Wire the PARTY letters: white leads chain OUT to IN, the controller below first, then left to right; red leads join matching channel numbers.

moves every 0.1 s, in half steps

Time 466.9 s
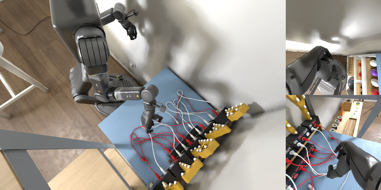C570 R526705277555580476436522427030t516516608i516579611m506543574r490540566l479539559e449699324 L490711433522577440468447421008t518469606i518437608m507456574r490459566l479461560e402696450

R543506531497488503500t500511497i501490494e517500498
R542508532496486504500t501511499i501490499e516500496
R542508529496488504500t501506500i501494500e518500499
R543510531497488503500t500498499i500499499m500500499r500500499l500500499e523502503
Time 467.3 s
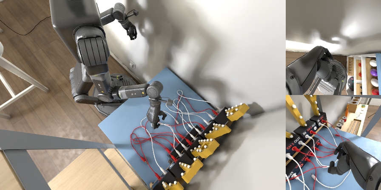C570 R535707283555580478442519421013t517527607i517569608m506543574r490540566l479539559e453699324 L490711433522577440468447421008t518469606i518437608m507456574r490459566l479461560e401696450

R542512529498490504500t499493500i500498500m500500501r499500500l500501500e525502504
R540514531498494504500t500499500i501495500l500500501e528502506
R540516528498496504500m500500501r500500501l500500501
R542518529500496506500t501504500
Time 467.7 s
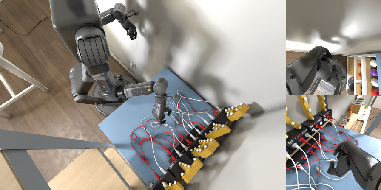C570 R543711289554582480445516418014t517525606i518565608m506543575r490540566l478539560e459699326 L490711433522577440468447421008t518469606i518437608m507456574r490459566l479461560e402696450

R540518528500496506500t501504500i500499500
R540518531500498506500t500504500
R539520529500498506500t500500499i500498499m500500499r500500499
R539520527498498507500t500502499i501496499m500500497r500500497l501500498
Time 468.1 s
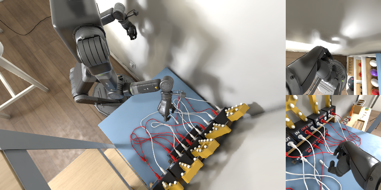C570 R551715294550584481446514417010t517528606i518563607m506543574r490540566l478539560e466699329 L490711433522577440468447421008t518469606i518437608m507456574r490459566l479461560e401696450

R532526519500502508500t500499500i500499500m500501500r500500499l501500500
R528532512498508510500t500503500i500499500m500500499l500500499
R521538505498514510500t500501501i499502501m500500502r500500502l500500501e537492507
R518540499497516511500m500500501r500500501
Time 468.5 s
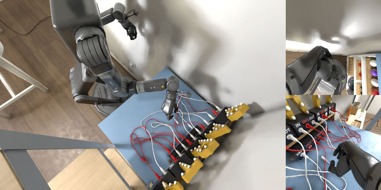C570 R555722296543587476440509421008t517530606i518563608m506543574r490540566l479539559e473698331 L490711433522577440468447421008t518469606i518437608m507456574r490459566l479461560e401696450

R517542498498518513500
R516540499500516511500i500501500
R513532499500514508500
R507522499498510507500
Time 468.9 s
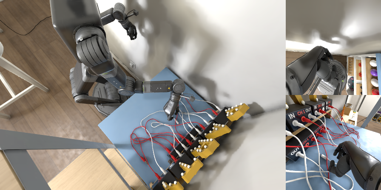C570 R558730295534590472431503428009t517530607i518564608m506544574r490540566l479539560e481695333 L490711433522577440468447421008t518469606i518437608m507456574r490459566l479461560e401696450

R504510499
hold
hold
hold
R496498507t500501500i500499500
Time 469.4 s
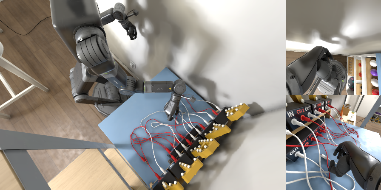C570 R558731295533590471430502429009t517530607i518564608m506544574r490540566l479539560e483695334 L490711433522577440468447421008t518469606i518437608m507456574r490459566l479461560e401696450

R488500514500498503500t500504499i500497499m500500498r500500499l500500499
R481500524503494506500t500502500i500498500m499500500r499500500l501500500
R475500529504492507500t500501499l501500500
R478498526503494506500t500503499i500497499m500500499r500500498l500500498
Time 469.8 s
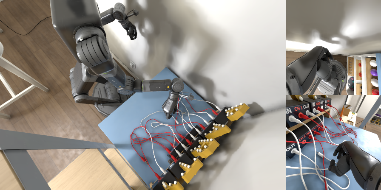C570 R555731298531591473432501427005t518532606i518562608m506543573r490540566l479539559e480696335 L490711433522577440468447421008t518469606i518437608m507456574r490459566l479461560e401696450

R484498518501496504500t500499500i500499500m500500501r501500500l499500500
R493500510t500501499i500497499m501500500l500500499
Rt500500501i500500501m500500501l500500501
R501500501t500501500i500498500
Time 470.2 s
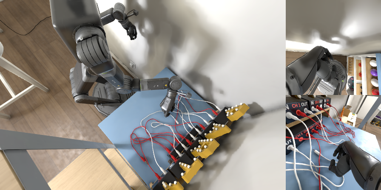C570 R552731302530592474434500425003t517533606i518560607m506543574r491540565l478539559e477697336 L490711433522577440468447421008t518469606i518437608m507456574r490459566l479461560e401696450

Rt500500501i500500501r499500501
hold
R503506497i500501500
R506518494
R509528492
